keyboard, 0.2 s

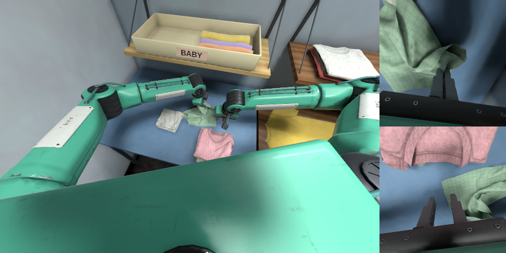R 171 593 388, -6 97 22, -99 -8 12, 28. L 75 604 521, 23 93 29, 26 -34 90, 2. Base. Camera 687, 0 87 50, 100 0 0

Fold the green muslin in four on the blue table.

R> a3 f8 w5 k1 l1 L> a7 r4 w2 k1 q6 l3
